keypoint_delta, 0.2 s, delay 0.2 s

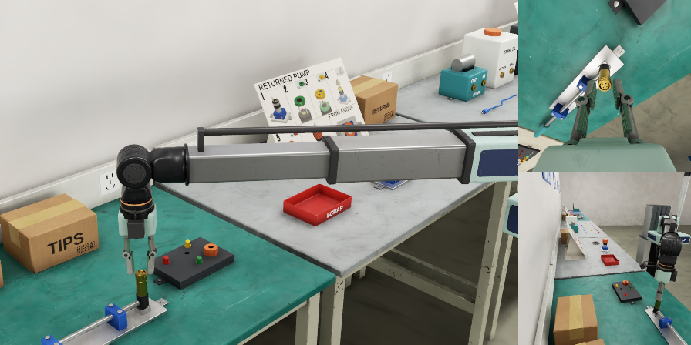R -233 828 1315, 0 100 0, 100 0 6, 28. Base. Camera 949, 1 42 91, 100 -2 0

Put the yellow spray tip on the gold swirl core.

R519483562 B500500500
